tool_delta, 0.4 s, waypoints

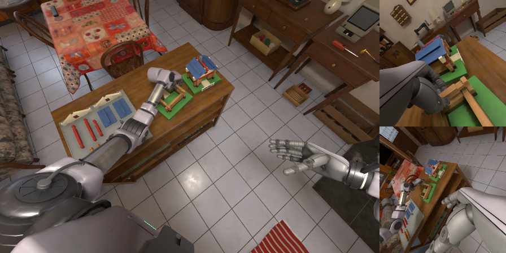R 270 410 65, -94 33 -3, 18 59 79, 96, tips 15 -12 123, 26 105 124, 5 106 125, -16 106 122, -40 102 103. L -78 736 568, 5 100 5, -68 7 -73, 8, tips 15 -34 124, 21 -58 125, 5 -58 125, -12 -43 55, -28 -40 51. Base. Head 30 69. Camera 837, 0 93 36, 100 0 0

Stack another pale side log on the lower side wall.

R500500500t500500500r500500500 L499500503500500500492t504473489i499513495m500512494r500500500l500501500 B500500500
